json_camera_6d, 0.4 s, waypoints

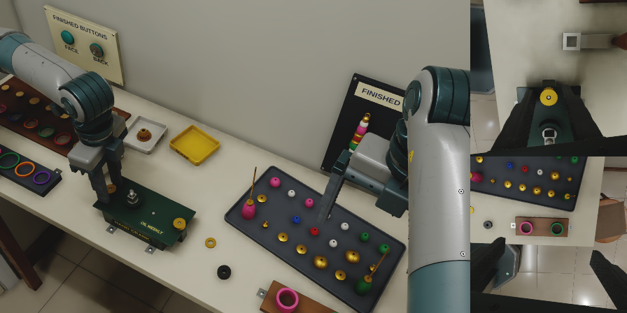R 191 118 617, -7 65 76, 83 46 -31, 128. L -269 68 926, -7 66 75, 34 -69 64, 42. Camera 822, 7 -65 -76
{"right": {"position": [0.191, 0.118, 0.617], "rotation": [0.551, -0.605, 0.575, 0.831, 0.458, -0.314], "gripper": 0.128}, "left": {"position": [-0.269, 0.068, 0.926], "rotation": [-0.937, -0.302, 0.177, 0.344, -0.692, 0.635], "gripper": 0.042}}

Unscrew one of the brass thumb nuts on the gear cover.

{"right": {"position": [0.191, 0.118, 0.617], "rotation": [0.551, -0.605, 0.575, 0.832, 0.458, -0.315], "gripper": 0.128}, "left": {"position": [-0.269, 0.068, 0.926], "rotation": [-0.937, -0.302, 0.177, 0.343, -0.692, 0.636], "gripper": 0.000}}
